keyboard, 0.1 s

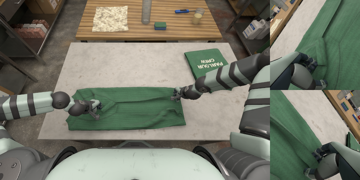R 254 695 311, 0 98 -21, 0 21 98, 32, tips 13 17 104, 18 62 105, 3 61 105, -10 62 102. L -215 689 222, 0 97 -24, -22 -24 -95, 40, tips 13 -13 104, 18 -66 105, 3 -65 105, -11 -66 102. Base. Head 0 62. Camera 721, 0 88 47, 100 0 0

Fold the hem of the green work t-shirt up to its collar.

R> a1 s4 L> d1 s6 x1
